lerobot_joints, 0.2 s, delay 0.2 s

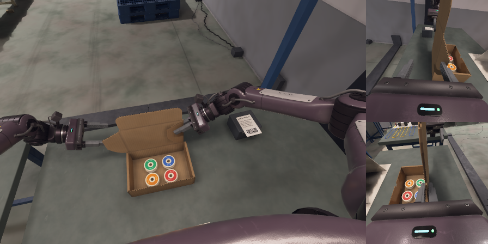R joints 65 47 -93 80 -33 39 38, 519 -82 184, -2 87 -50, 100 2 0, 7. L joints 64 42 -91 49 -46 66 18, 563 194 182, 1 -94 -34, -100 -1 0, 70. Torso joints 842. Base. Head -13 53. Camera 130 -16 764, 58 -13 -80, -22 -97 0
{"right_j1.pos": 65.2, "right_j2.pos": 47.4, "right_j3.pos": -92.8, "right_j4.pos": 80.2, "right_j5.pos": -32.8, "right_j6.pos": 38.5, "right_j7.pos": 38.0, "right_grip.pos": 6, "left_j1.pos": 63.6, "left_j2.pos": 42.0, "left_j3.pos": -90.7, "left_j4.pos": 49.3, "left_j5.pos": -46.5, "left_j6.pos": 66.2, "left_j7.pos": 17.5, "left_grip.pos": 64, "t1.pos": 842.0, "forward.pos": 0.0, "left.pos": 0.0, "turn_left.pos": 0.0, "pan.pos": -12.9, "tilt.pos": 53.0}

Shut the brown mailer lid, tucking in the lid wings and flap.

{"right_j1.pos": 65.1, "right_j2.pos": 47.4, "right_j3.pos": -92.7, "right_j4.pos": 80.2, "right_j5.pos": -32.6, "right_j6.pos": 38.3, "right_j7.pos": 38.3, "right_grip.pos": 0, "left_j1.pos": 55.2, "left_j2.pos": 49.9, "left_j3.pos": -79.9, "left_j4.pos": 65.8, "left_j5.pos": -45.8, "left_j6.pos": 55.4, "left_j7.pos": 19.8, "left_grip.pos": 64, "t1.pos": 841.7, "forward.pos": 0.1, "left.pos": -0.1, "turn_left.pos": 0.0, "pan.pos": -12.9, "tilt.pos": 53.0}
